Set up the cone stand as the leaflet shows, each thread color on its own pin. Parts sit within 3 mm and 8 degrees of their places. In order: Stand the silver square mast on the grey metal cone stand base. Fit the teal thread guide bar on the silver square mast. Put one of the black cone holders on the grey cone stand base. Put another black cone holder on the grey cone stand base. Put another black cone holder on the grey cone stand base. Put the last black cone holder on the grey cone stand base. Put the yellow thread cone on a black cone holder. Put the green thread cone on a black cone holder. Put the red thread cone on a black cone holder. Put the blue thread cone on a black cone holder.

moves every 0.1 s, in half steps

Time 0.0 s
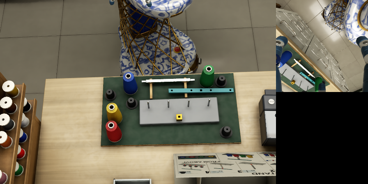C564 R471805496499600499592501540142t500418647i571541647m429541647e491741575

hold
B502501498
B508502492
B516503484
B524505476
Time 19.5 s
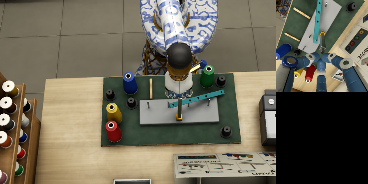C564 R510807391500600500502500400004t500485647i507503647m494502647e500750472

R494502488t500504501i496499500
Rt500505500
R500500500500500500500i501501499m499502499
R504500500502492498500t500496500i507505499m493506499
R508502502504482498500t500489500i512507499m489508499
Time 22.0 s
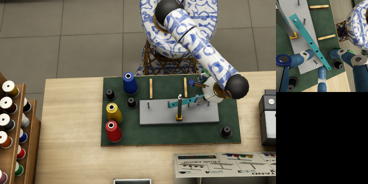C564 R534832405466587536561491579038t500473647i524514647m477514647e505769447

R510534510516434490500
R508534510514434490500
R506536510514436490500e490508494
R506536510516436490500e488510494
R506532510514438490500e490506496
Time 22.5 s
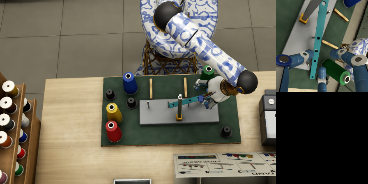C564 R536841407454586524503474597038t500473647i524514647m477514647e504772445

R506528510512446490500
R504522508510458492500
R502516504506470496500
R500508502504484498500
R500502502
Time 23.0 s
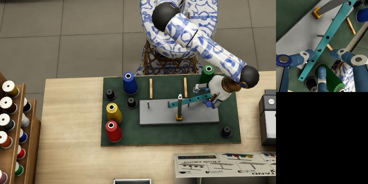C564 R536846408452586516474468591038t500473647i524514647m477514647e502772444

hold
hold
R494512502
R490526506
R486534508
R482538507
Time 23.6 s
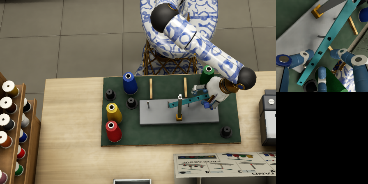C564 R534851409452586516474468591038t500473647i524514647m477514647e501773444

R484532508
R488522506
R494512504
hold
hold
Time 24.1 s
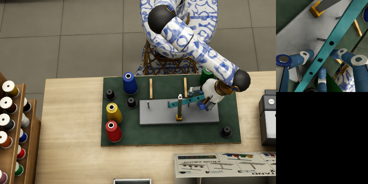C564 R532856410452586516474468591038t500473647i524514647m477514647e499774443

hold
Rt500506500i495497500m504497500
hold
Rt500506500i495497500m504498500
Rt500506500i495497500m504498500
Rt500501500i495497500m504498500
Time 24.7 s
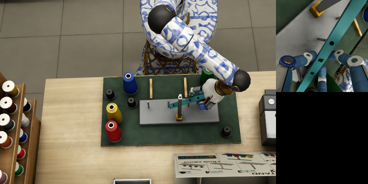C564 R532856410452586516474468591026t500480648i518510647m481512647e499774443

Rt500500499i499499500m505497500
Rm505496499
Ri501500499m505496499
Rm505496499
Rm505496500
